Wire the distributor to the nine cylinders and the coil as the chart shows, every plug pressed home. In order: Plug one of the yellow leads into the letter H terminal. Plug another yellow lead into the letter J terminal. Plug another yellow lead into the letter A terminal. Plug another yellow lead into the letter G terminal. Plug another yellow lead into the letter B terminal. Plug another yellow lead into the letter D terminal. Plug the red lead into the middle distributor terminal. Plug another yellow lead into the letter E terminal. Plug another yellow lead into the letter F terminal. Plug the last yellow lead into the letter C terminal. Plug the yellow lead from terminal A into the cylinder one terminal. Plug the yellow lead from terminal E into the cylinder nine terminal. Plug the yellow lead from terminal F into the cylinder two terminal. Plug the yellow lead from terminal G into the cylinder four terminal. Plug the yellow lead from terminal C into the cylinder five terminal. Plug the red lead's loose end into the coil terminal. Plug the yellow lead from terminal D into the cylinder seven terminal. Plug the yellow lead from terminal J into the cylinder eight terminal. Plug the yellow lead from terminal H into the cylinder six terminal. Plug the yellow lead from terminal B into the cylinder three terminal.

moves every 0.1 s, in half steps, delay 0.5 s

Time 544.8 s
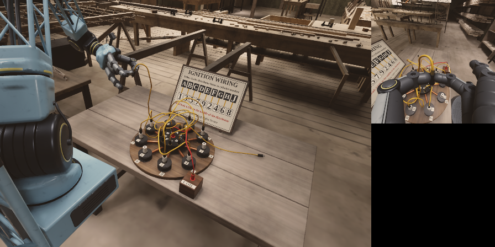C534 R451590471589532467465498406005t500483657i530594676m500511660r470597676e401483416

R512598461500490489500
R511608465499496496500
R510612470
R510612476
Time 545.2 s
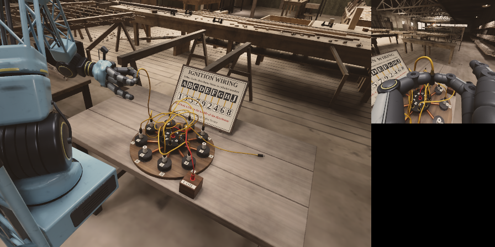C534 R457592457599510489489500401005t500483657i530594676m500511660r470597676e395482413

R507608485
R506606492
R504598499
R503590500
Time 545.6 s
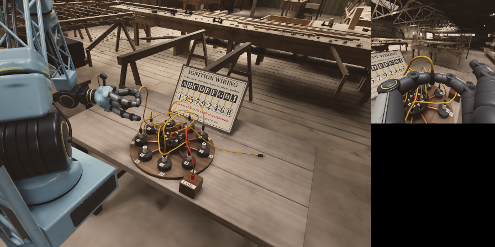C534 R460612448600500499499500400005t500483657i530594676m500511660r470597676e387497429

R501576499
R501566499
R503554500
R501544499
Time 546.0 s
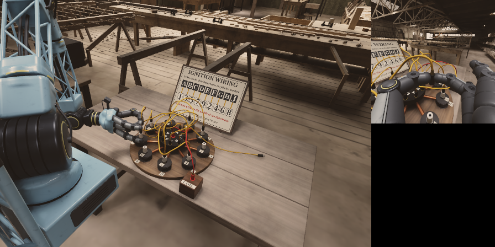C534 R462632445600499499499500400005t500483657i530594676m500511660r470597676e381520445

R500530500
R500516500
R500506500
R500502500t500516489
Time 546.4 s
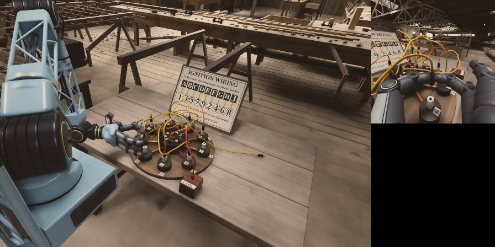C534 R462652445600499499499500400005t500483657i530594676m500511660r470597676e379538454

hold
hold
R503504500
R506508500
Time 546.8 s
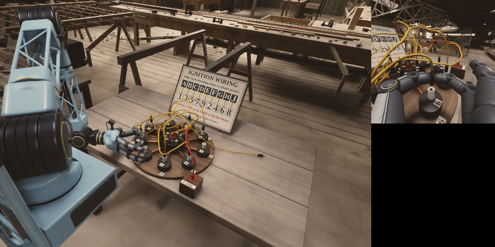C534 R462659445600500499499500400005t500483657i530594676m500511660r470597676e378545456

R506508500
R503508500
R501508499
R500508500
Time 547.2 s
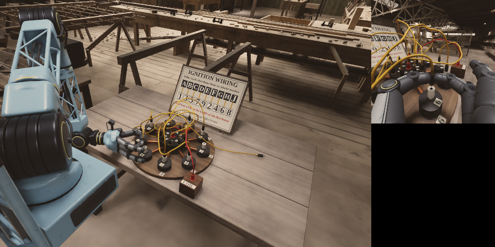C534 R462660445600500499499500400005t500483657i530594676m500511660r470597676e378545456

R500510500
R500512500
R500514500
R500514500
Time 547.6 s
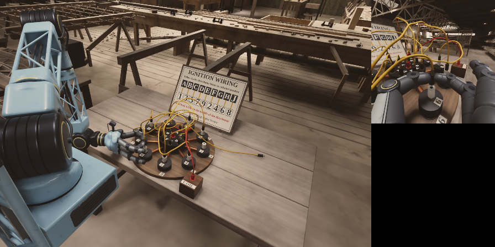C534 R463662445600500499499500400005t500483657i530594676m500511660r470597676e378547457

R500514500
R500512500
hold
R500508500
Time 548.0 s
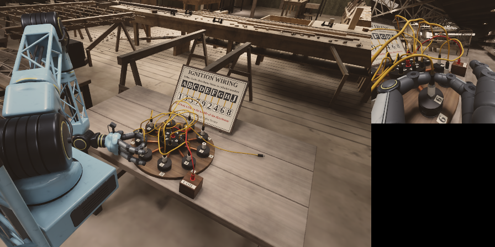C534 R463663445600500499499500400005t500483657i530594676m500511660r470597676e378549458

hold
hold
R500504500
R500500500
R500498500
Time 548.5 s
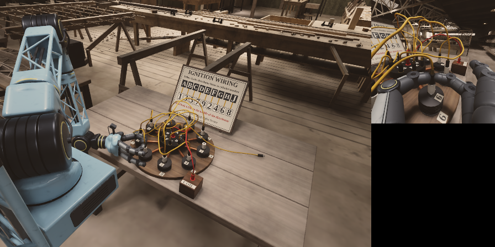C534 R463665445600500499499500400005t500483657i530594676m500511660r470597676e378551458

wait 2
Rt500509495m500487494
Rt500500499m500499500
Rt500499500m500500501
R501500499m500501500
Rt500499500
Rt500499500i500502499m500501499r500502499
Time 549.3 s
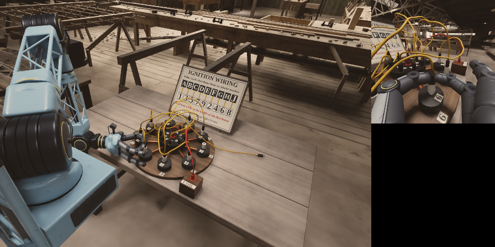C534 R463665445600500499499500400005t500483657i530594676m500511660r470597676e378550458

Rt500495500i500504498m500505499r500504498
Rt500490501i500516491m500511499r500515491
Rt500490502i500520489r500516490
Rt500496500i500517490m500506500r500516490
Rt500501500i500512492r500515489
Rt500503500i500510492m500499501r500511491
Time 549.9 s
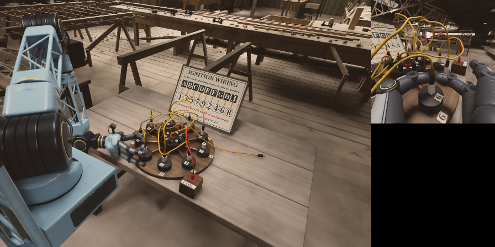C534 R463665445600500499499500400009t500481657i530595676m500513660r470597676e378550458

R494498500i500509493r500507494
R486496500r500504496
R472494499
R456492501
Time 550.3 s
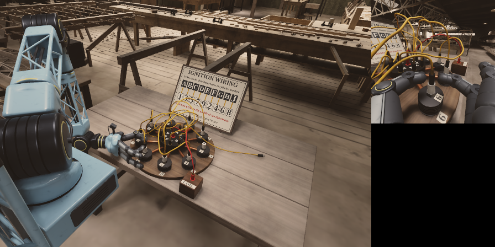C534 R463665445600500499499500400027t500472658i530613666m500523660r470613667e378550458

R442486500
R428480500
R434474500
R455470499
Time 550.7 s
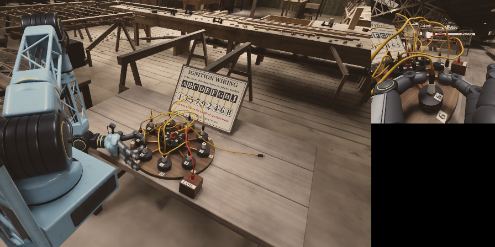C534 R462664445600500499499500400024t500475658i530624657m500522660r470623658e377550458

R472462499
R477454500
R480444497
R489434497
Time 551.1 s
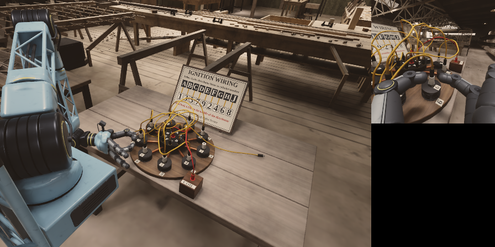C534 R450661445600500499499500400024t500475658i530625657m500522660r470624657e371546454

R504420496
R521404493
R537400492
R550406491
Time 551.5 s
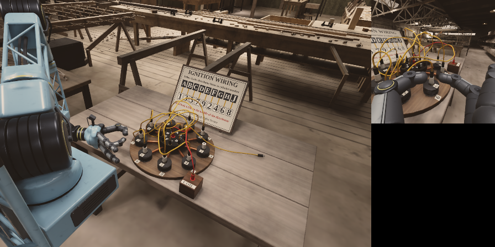C534 R442654445600501499499500400023t500475658i530625657m500522660r470624657e369537449

R564418491501502499500
R582428493501504501500
R592438492500508508500e562426452
R592446492500514520500e545420431
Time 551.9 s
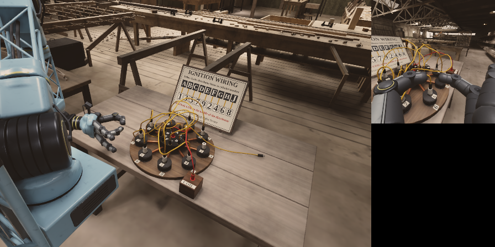C534 R442637444600501499499500400023t500475658i530625657m500522660r470624657e373520442

R586452492501520527500e535418419
R578458494502526534500e555420416
R572464497506530538500
R569466497508532540500
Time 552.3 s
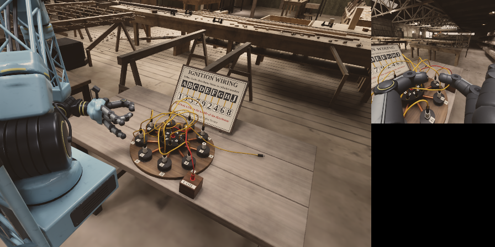C534 R455618442600502498498500400023t500475658i530625657m500522660r470624657e384502432

R564468497511532540500
R558472500512532538500
R555478502512532536500
R549486502514530531500
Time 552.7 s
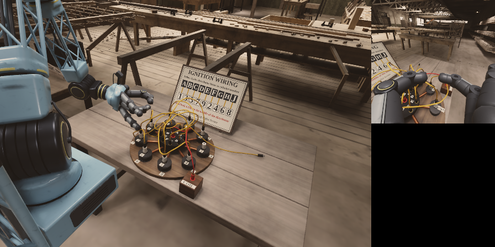C534 R474608440597520483483499401023t500475658i530625657m500522660r470624657e395485417

R538492502512524524500
R528496501510518516500
R517498500507510510500
R507498502
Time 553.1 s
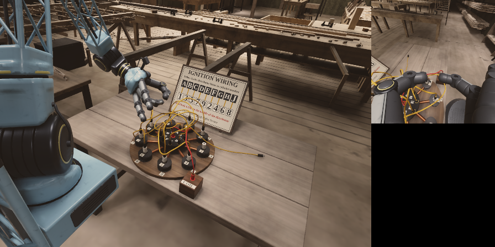C534 R487603439580548464460497408023t500475658i530625657m500522660r470624657e412473402

hold
R500500500500500500500
R500500500
R503500500501504501500
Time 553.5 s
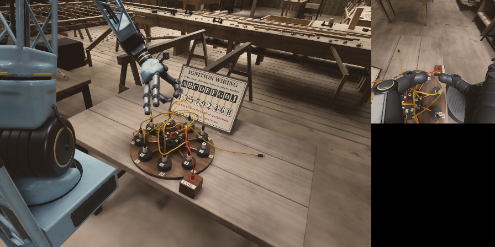C534 R495601439562564455444496417023t500475658i530625657m500522660r470624657e421471398

R511500500504508507500
R524500502508514511500
R534498503512522516500
R541500505518530522500
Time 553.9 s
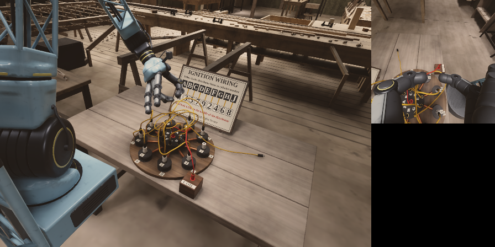C534 R496601439560566455443496418023t500475658i530625657m500522660r470624657e422471397

R551502507524536527500
R561502508528542529500
R565502507531546526500
R564502508532548522500
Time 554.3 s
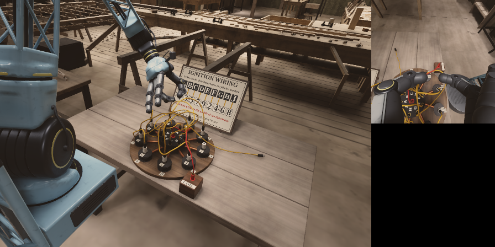C534 R498601439554570454438496421023t500475658i530625657m500522660r470624657e424471397

R564502508534550520500
R566504508535552516500
R571504507534554512500
R571504507532556508500e547510494
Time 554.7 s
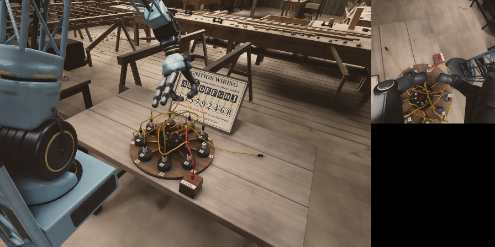C534 R506601440532583454423495436023t500475658i530625657m500522660r470624657e434472398

R572504508531560503500e543510495
R573506510527562502500e541512499
R578506511521564499500
R578512511514564497500
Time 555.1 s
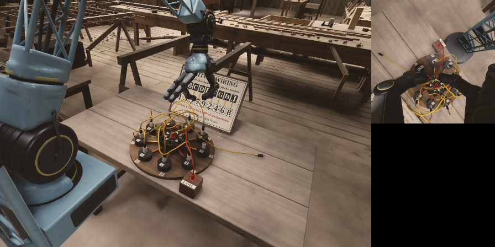C534 R521603443502596471405493471023t500475658i530625657m500522660r470624657e447474397

R576518513509564497500
R575528514506564497500
R573536515501564499500
R572544517501564499500e537550550
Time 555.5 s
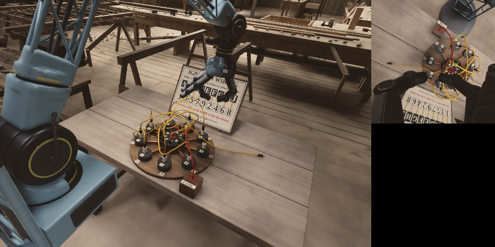C534 R536604445491599494401491513023t500475658i530625657m500522660r470624657e457477397

R572548520501564499500
R575552520501564499500
R577554520501562499500
R580558523500560500500
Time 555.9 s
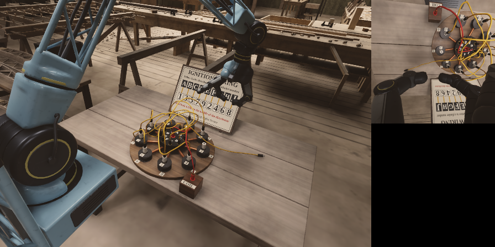C534 R552607448492600505418491556023t500475658i530625657m500522660r470624657e465483402

R583560523499558499500
R587562521500552497500e553584543
R592564523501546499500e557592536
R587568524501540499500
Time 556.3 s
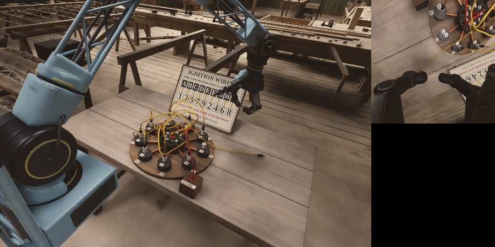C534 R568617452495600508453491588023t500475658i530625657m500522660r470624657e474495412

R577574520500530497500
R561578517501518496500
R541584511503510497500
R524590507
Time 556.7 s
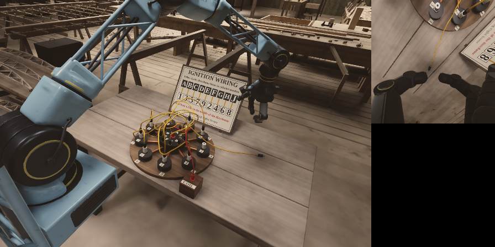C534 R587629457498600508493492599023t500475658i530625657m500522660r470624657e486511422

R515590505e521560510
R508582506
R506574503
R506560500
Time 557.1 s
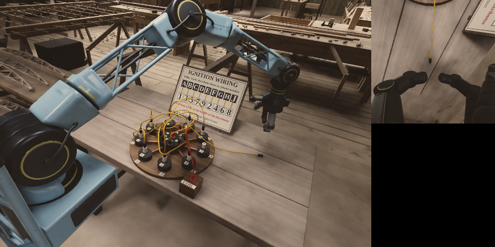C534 R603644461501600508516492598023t500475658i530625657m500522660r470624657e499531426

R503550500
R501538501
R501524501
R500514500
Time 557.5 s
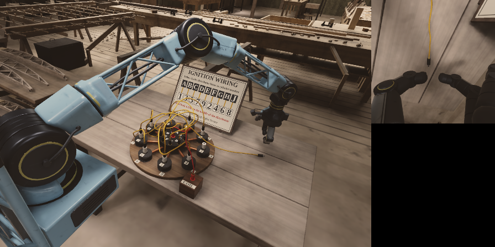C534 R607662462501600509518491598023t500475658i530625657m500522660r470624657e505545427

R499510501
hold
R500502500
hold
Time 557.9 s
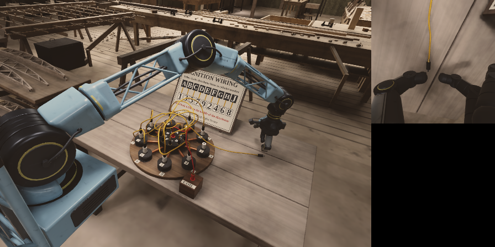C534 R608674462501600509518491598023t500475658i530625657m500522660r470624657e508552427

hold
hold
R499512499499500499500
R496526496499502496500
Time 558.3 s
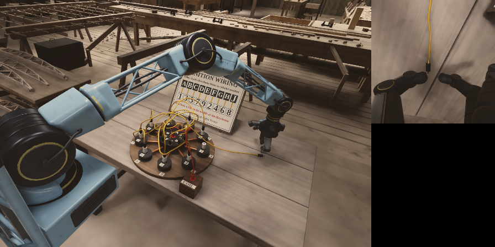C534 R608676463501600509518491598023t500475658i530625657m500522660r470624657e508553427

R493538490499504493500
R492542489499504490500
R494542491
R497538497e498524510
R501532499
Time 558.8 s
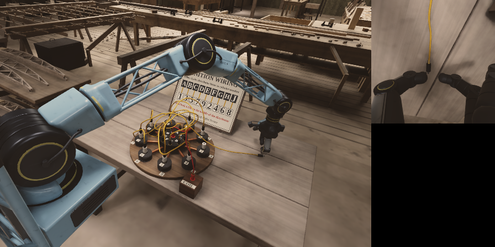C534 R608678462502600509518491598023t500475658i530625657m500522660r470624657e508554427

R500526500
R500512500
hold
hold
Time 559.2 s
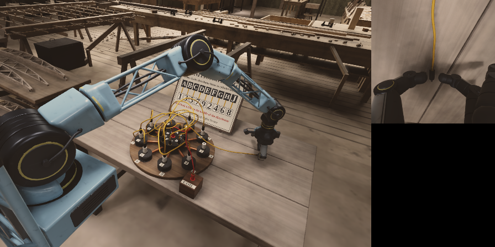C534 R607687461507599508519491598023t500475658i530625657m500522660r470624657e507555430

Rt500502501m500496500
R499504501500500500500t500503501m500495500
Rm500495500
Rt500504501m500494500
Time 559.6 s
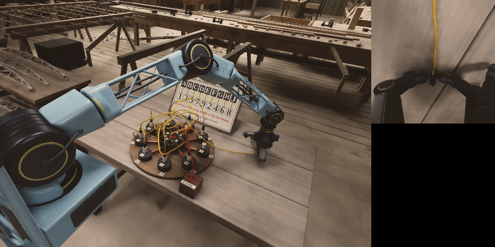C534 R607690460507599508519491598023t500476657i530625657m500522660r470624657e507559430

Rm500495500
Rt500503501m500494500
Rt500503500m500494499
Rt500502499m500494497r500499501
Rt500508495i500496503m500485490r500496504
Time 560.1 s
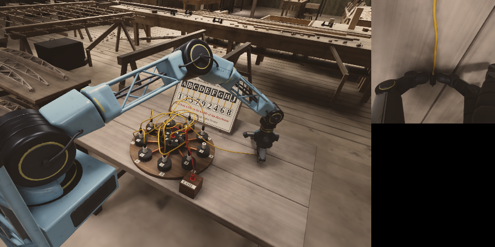C534 R607690460507599507519491598016t500478657i530625657m500517660r470624657e507559431

Rt500514491i500493506m500477483r500493505
Rt500515490i500493506m500475482r500492506
R500500500t500516491i500492506m500475483r500492506
R500496500i500492506m500475484r500492505
